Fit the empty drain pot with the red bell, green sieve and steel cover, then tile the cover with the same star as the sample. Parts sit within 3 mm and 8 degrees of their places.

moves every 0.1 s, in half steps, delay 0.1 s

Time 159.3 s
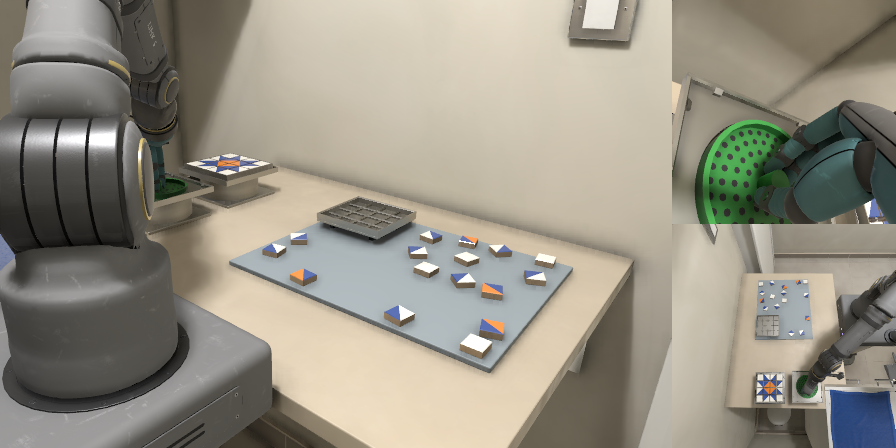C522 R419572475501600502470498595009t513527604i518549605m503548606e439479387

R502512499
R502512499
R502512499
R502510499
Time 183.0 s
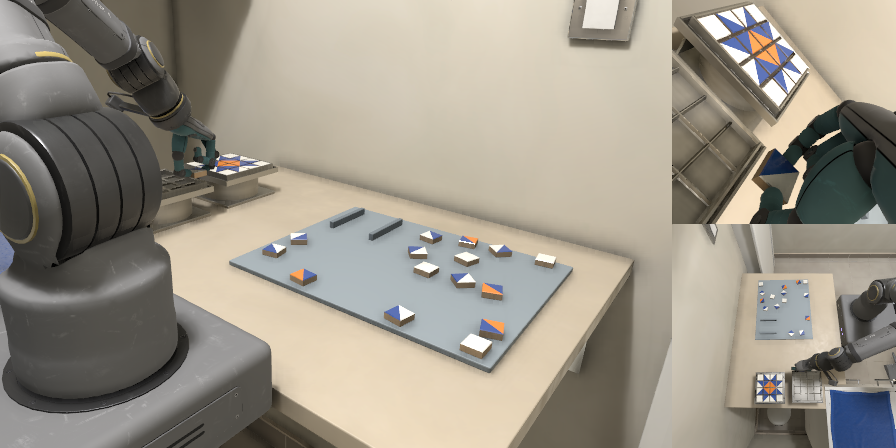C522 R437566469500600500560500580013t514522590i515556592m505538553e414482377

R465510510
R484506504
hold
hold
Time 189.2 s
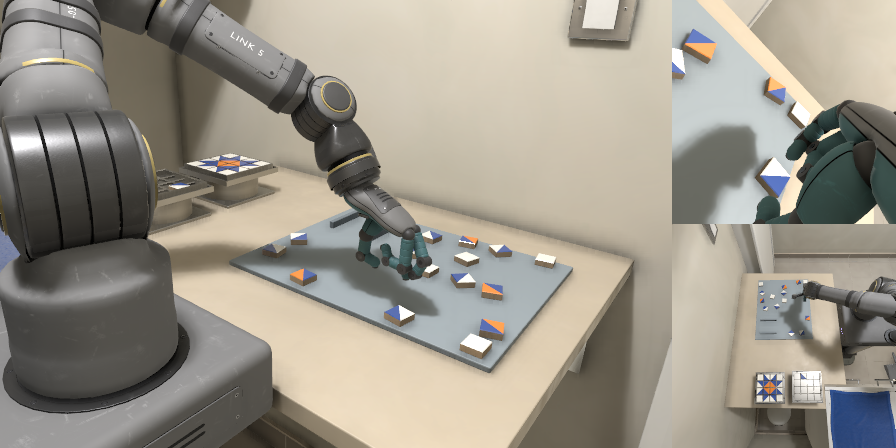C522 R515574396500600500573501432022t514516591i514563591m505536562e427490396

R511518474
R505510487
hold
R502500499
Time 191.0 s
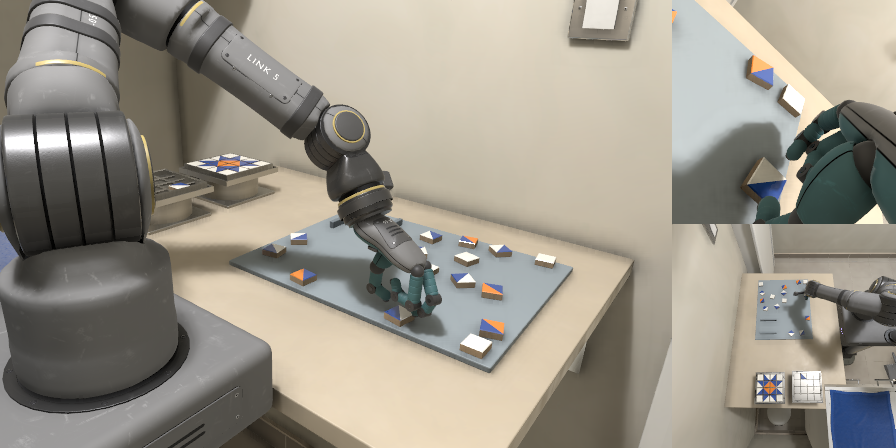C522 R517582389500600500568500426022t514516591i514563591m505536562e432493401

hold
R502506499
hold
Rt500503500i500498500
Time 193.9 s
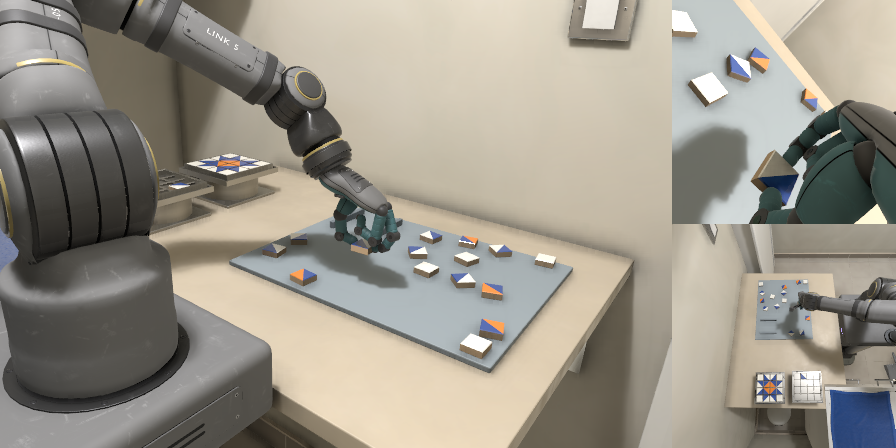C522 R506572414500600500585500448013t515521591i514555591m505538553e419491393

R421482616500452500500
R415484612501452502500
R411484607501452502500
R406486602501452502500
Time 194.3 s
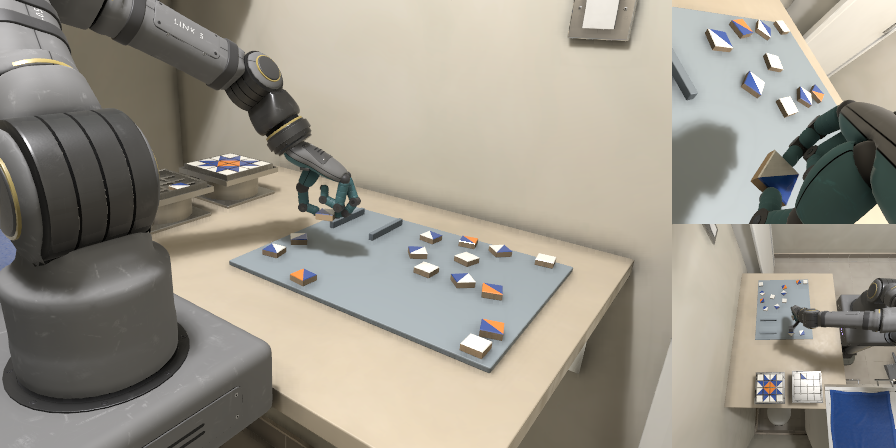C522 R493569434500600500596500473013t515521591i514555591m505538553e414491389

R402486598501452502500
R397488591501452502500e479506485
R392490584501450502500t499505497
R389492577502450499500
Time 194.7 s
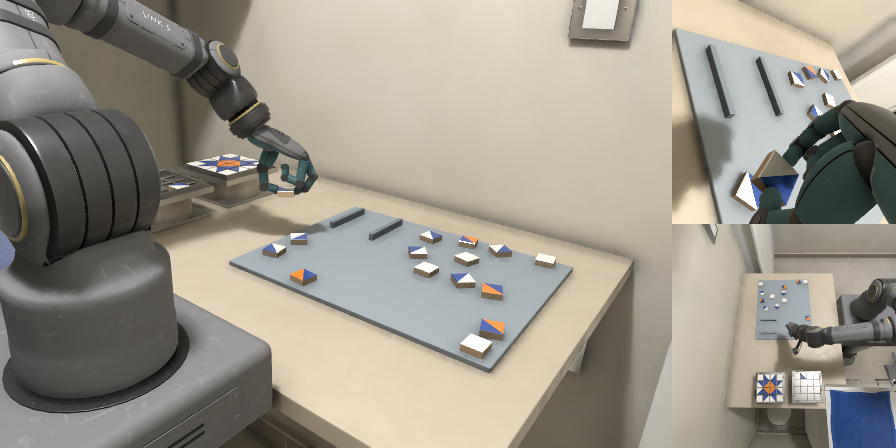C522 R474566454500600499600500504013t515521591i514555591m505538553e410492386

R387492572502452499500
R383494567500452500500
R380494561501452502500
R375496555501450502500
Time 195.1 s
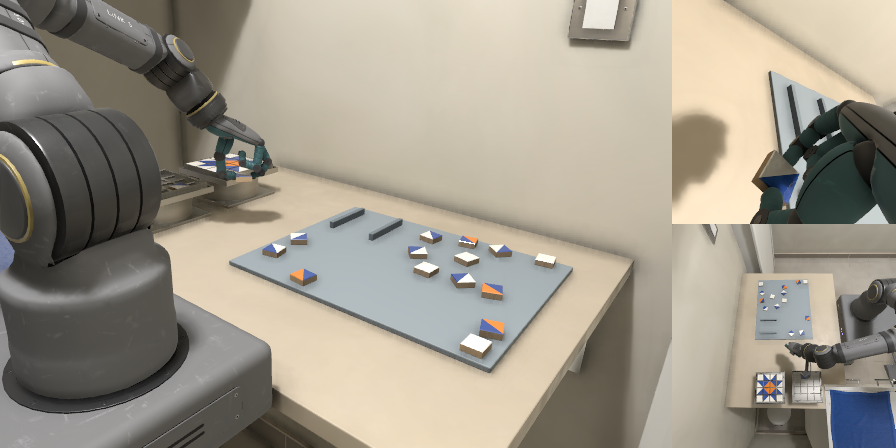C522 R457565465501600500596500529013t514522591i514556592m505538553e408492385

R371496548501450502500
R367498541501452502500
R365500535501452502500
R370504527500454500500
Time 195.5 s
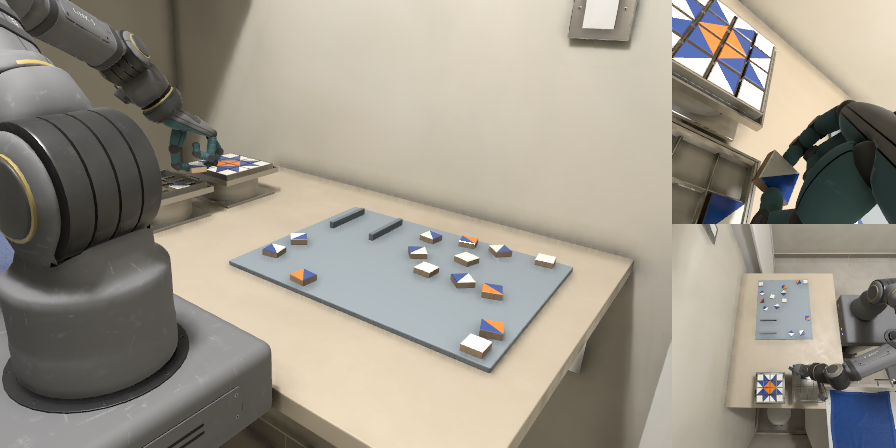C522 R435565474500600500583500555013t514522591i514556592m505538553e406493383

R382506519500460500500
R403508513501466502500
R428512509501476502500
R455512506501484502500
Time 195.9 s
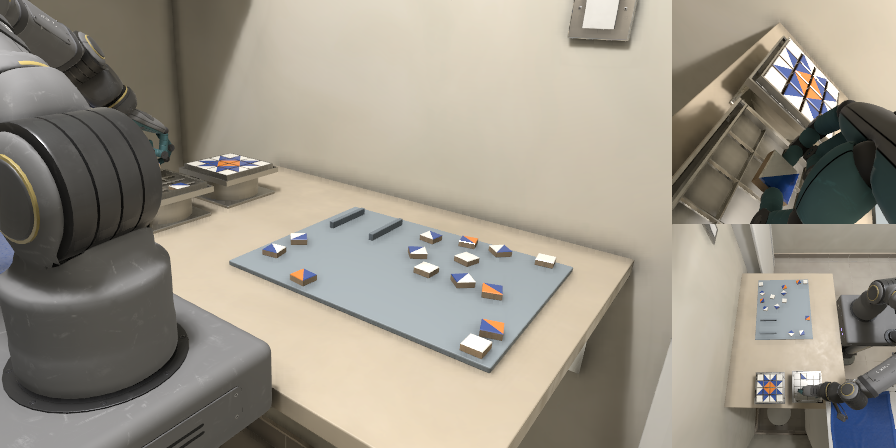C522 R413566478500600500566500575013t514522591i514556592m505538553e403495382

R477508503
R494502500
hold
hold
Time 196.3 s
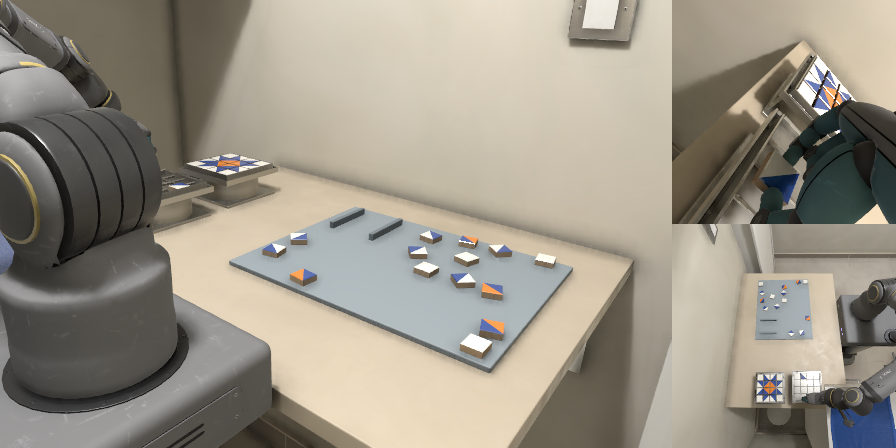C522 R408567479500600500562500578013t514522591i514556592m505538553e402496382

hold
hold
hold
R504498498
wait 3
R504504500
R504508500500498500500
R504516500
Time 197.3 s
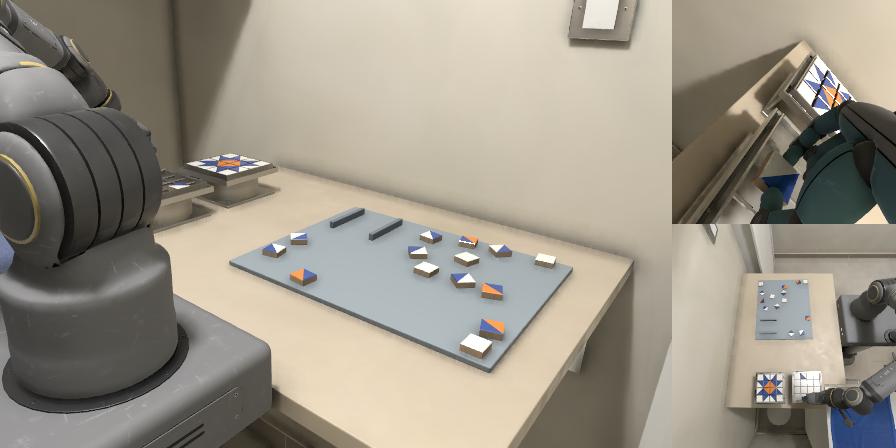C522 R409567479500600500562500578013t514522591i514556592m505538553e402496382

R504518498
R504518498
R504516498
R502512499
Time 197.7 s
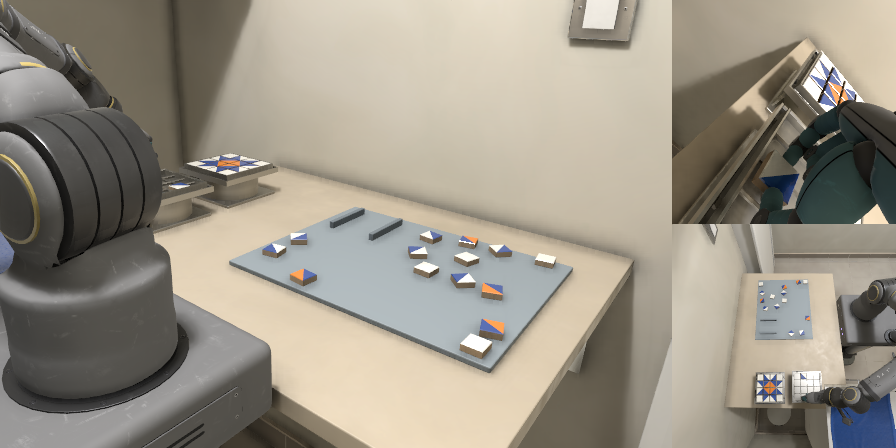C522 R409570479500600500561500579013t514522591i514556592m505538553e402497382

R503510501t499504499i501494498
Rt500501499i501498499
Rt500499500i500501500
Rt500498500
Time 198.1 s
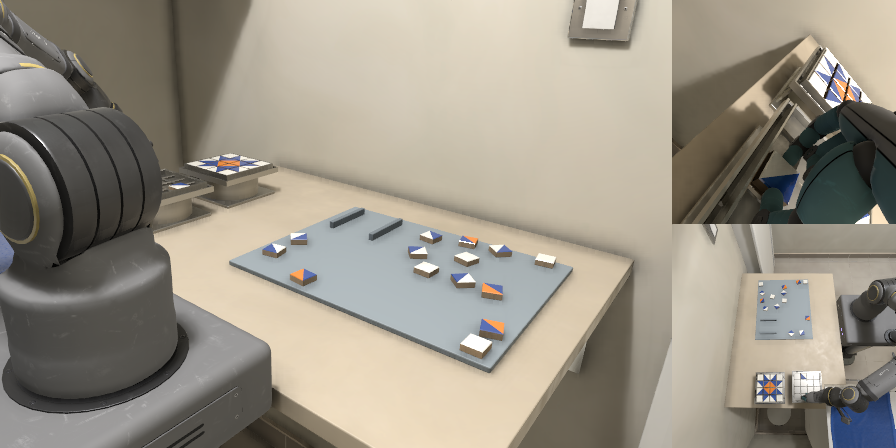C522 R409572479500600500561500579013t514522591i515556592m505538553e402498383

Rt500497500i499502500
Rt500497500i500502500
Rt500496500i500504500
Rt500498500i500504500m500500501
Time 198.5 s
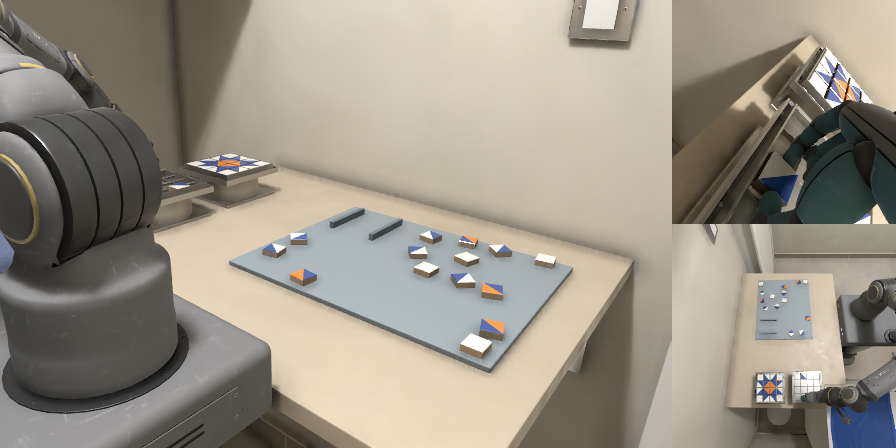C522 R409572479500600500561500579017t514519591i514558592m505538553e402498383

Rm500499505
Rm500500505
Rm500500505
Rm500500505
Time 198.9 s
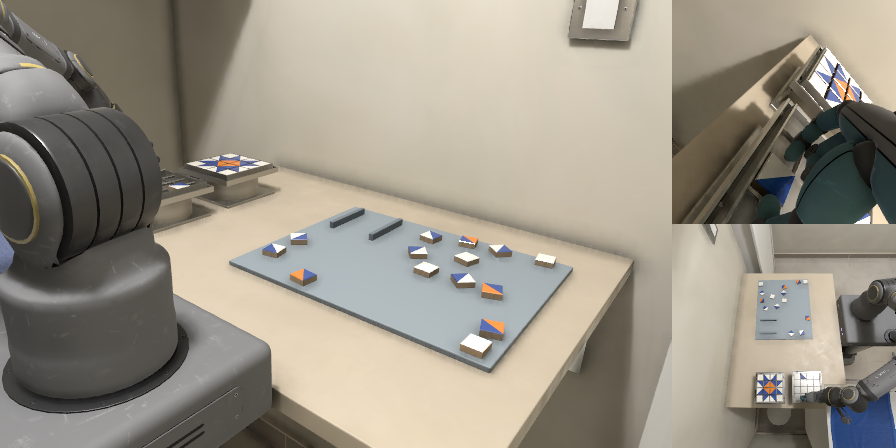C522 R409572479500600500561500579020t514517591i514562592m505537557e402498383

hold
hold
R504488498m500500502
R509476496t500499500i500501500m500500501
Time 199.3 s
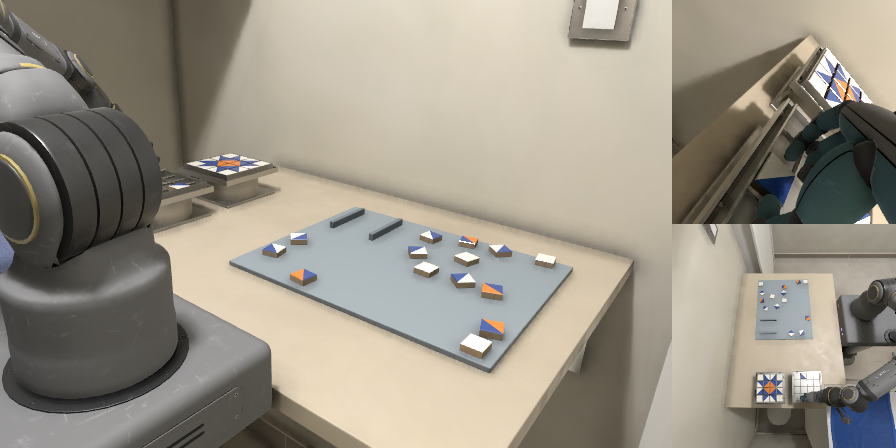C522 R409572479500600500561500579020t514517591i514562592m505537561e402498383

R532470489500502500500
R561474481500504500500e513470484
R594482471500506500500e520462481
R615488464500506500500
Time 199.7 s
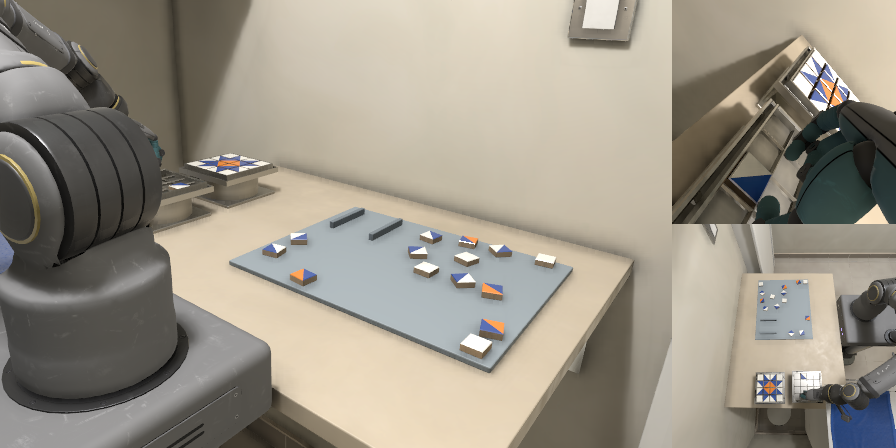C522 R413568477500600500562500578021t514516591i514563592m505537562e403494381

R626492460500506500500
R631494456500508500500
R634496457500508500500
R634498457499508498500
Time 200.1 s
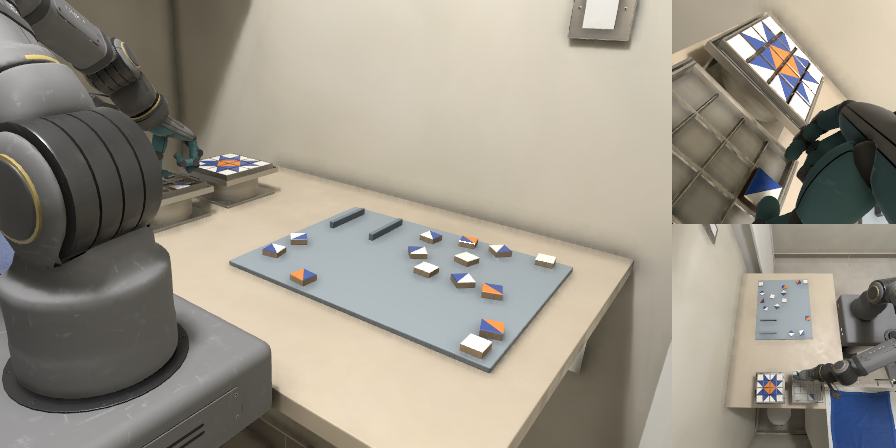C522 R433567471500600501565500576022t514516591i514563592m505537562e409486378

R634500457497508499500
R634502457498508501500
R634502457500508500500
R634502457500508500500
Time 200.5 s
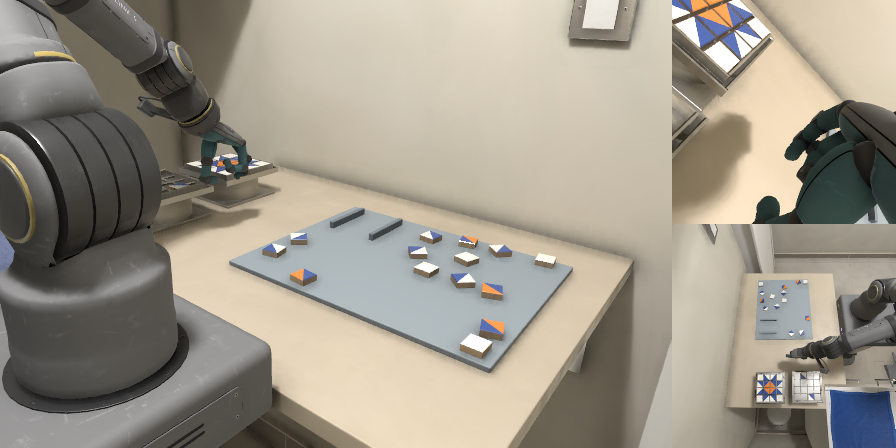C522 R455567463500600500568500573022t514516591i514563592m505537562e418480378

R634504457500508500500
R634504457500508500500
R634506457500508500500
R634506457500508500500
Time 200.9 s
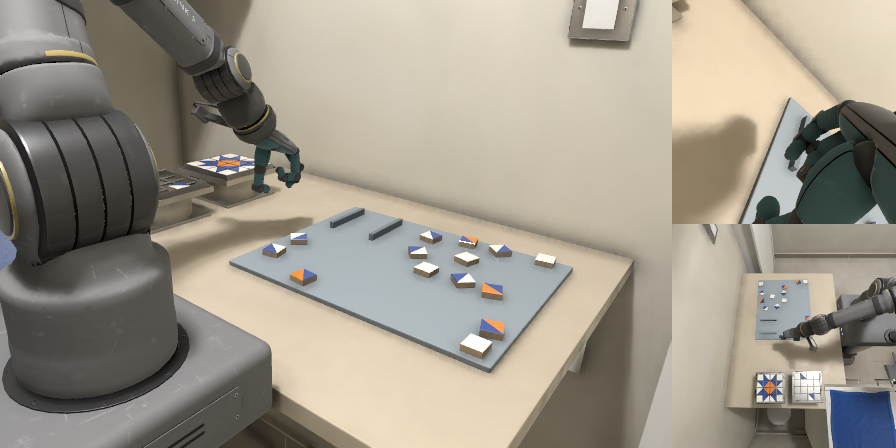C522 R477567456500600500572500570022t514516591i514563592m505537562e429476379

R634506457500508500500
R632508457500508500500
R634508457500508500500
R634510457499508498500
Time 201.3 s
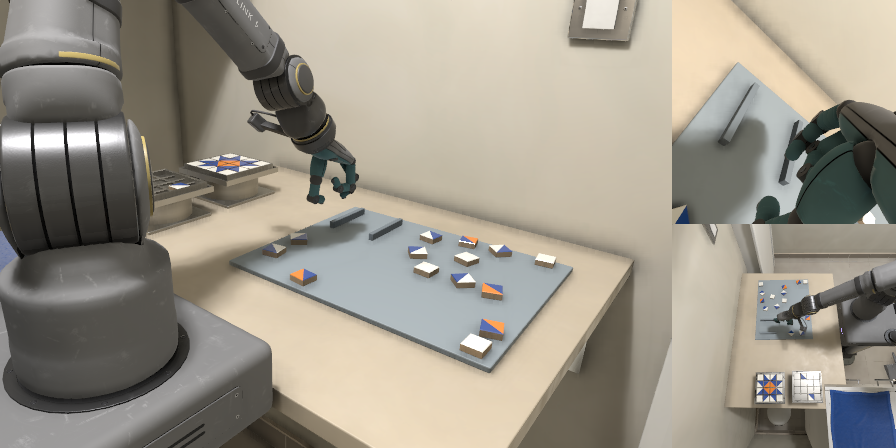C522 R499569448499600500575501567022t514516591i514563592m505537562e443474380

R636512456502508499500
R633514455502508499500
R633516455500508500500
R631518456500508500500
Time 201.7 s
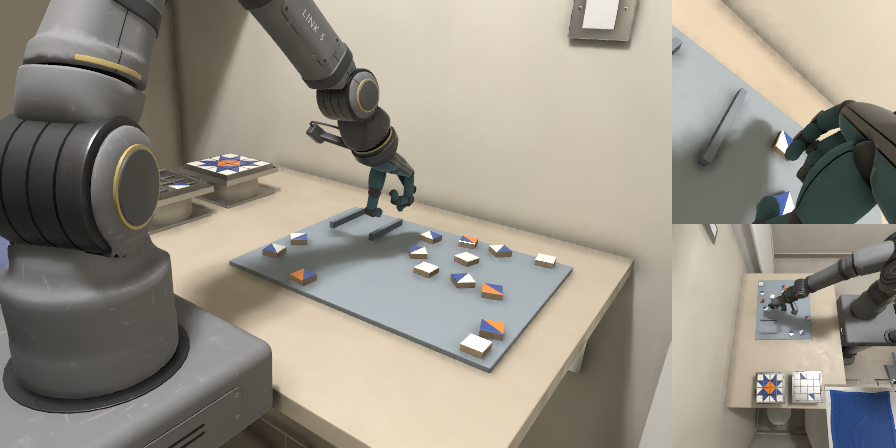C522 R521571441500600500577500563022t514516591i514563592m505537562e458475380

R619522458500508500500
R604524463
R577526472502506499500
R553524482
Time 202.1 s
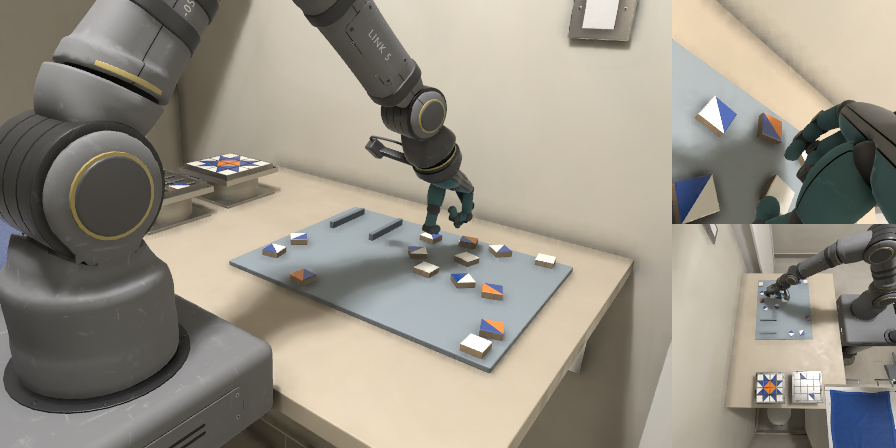C522 R541574434500600500580501560022t514516591i514563592m505537562e473479379

R528518490
hold
hold
hold
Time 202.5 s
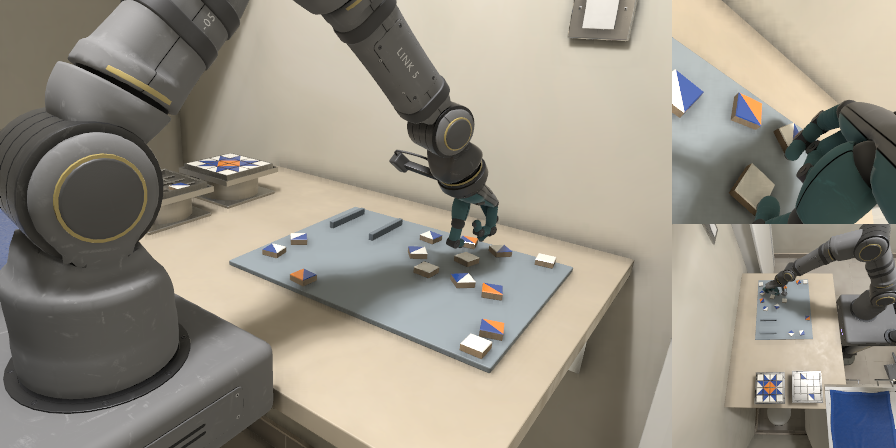C522 R548578432500600500581500559022t514516591i514563592m505537562e479482378

hold
hold
hold
R498500501
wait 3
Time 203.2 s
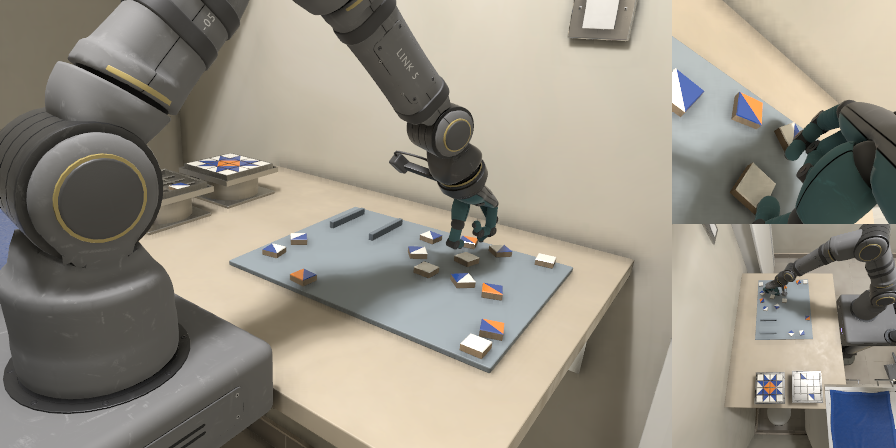C522 R548578432500600500581500559022t514516591i514563592m505537562e479482378

R500508500
R500518500
R500528500
R502530499
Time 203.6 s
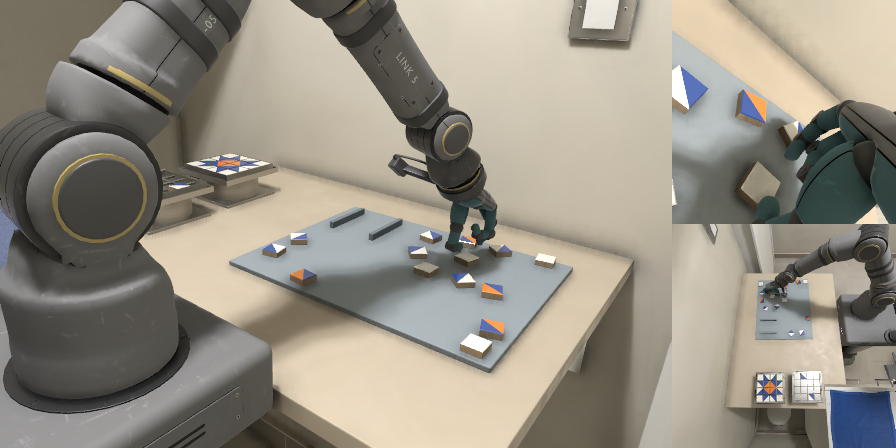C522 R548580432500600500581500559022t514516591i514563592m505537562e479483379

R502526499
R500522500
hold
hold
